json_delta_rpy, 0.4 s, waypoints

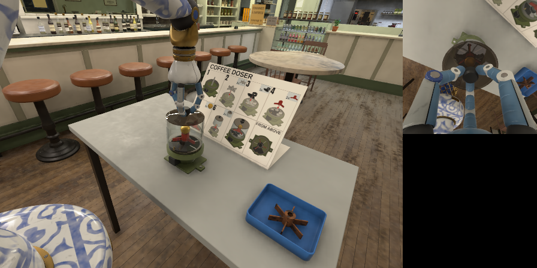R 535 178 1018, 1 0 -100, 19 -98 0, 23, tips 0 -19 146, 18 11 147, -17 10 146. Base. Camera 220 -279 1280, 55 65 -53, 78 -62 4

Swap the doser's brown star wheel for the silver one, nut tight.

{"arm": {"position": {"x": 1.1, "y": 0.4, "z": -1.8}, "rotation": {"roll": 0.0, "pitch": -0.1, "yaw": 0.0}, "grip": 0.06, "thumb": {"thumb_x": 0.0, "thumb_y": 19.7, "thumb_z": -9.8}, "index": {"index_x": -23.9, "index_y": -15.0, "index_z": -14.9}, "middle": {"middle_x": 21.9, "middle_y": -13.0, "middle_z": -13.9}}, "base": {"forward": -0.1, "left": 0.0, "turn_left": 0.0}}
